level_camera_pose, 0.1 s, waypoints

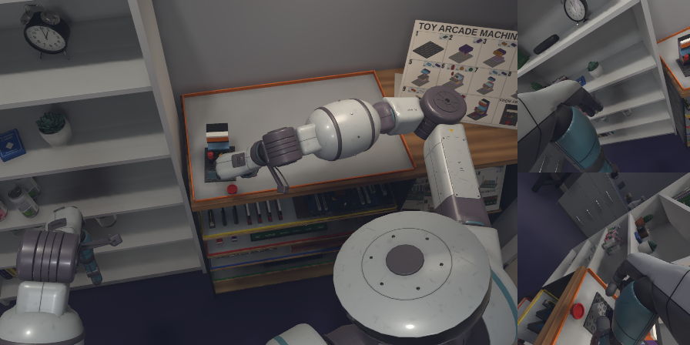R -76 1098 718, -8 92 39, -99 -4 -10, 23, tips 24 28 134, 25 89 135, 9 54 93. L -370 908 406, 0 100 0, 47 0 -88, 119, tips 21 14 152, 30 -130 154, 6 -130 154. Camera 1183, 0 83 55, 100 0 0
R481775429492592539401496490023t500500500i500500500m500500500 L408727351500600500547500412119t500500500i500500500m500500500

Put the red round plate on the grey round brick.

R480774428489587548401496484023t501500501i500499500 L407727351
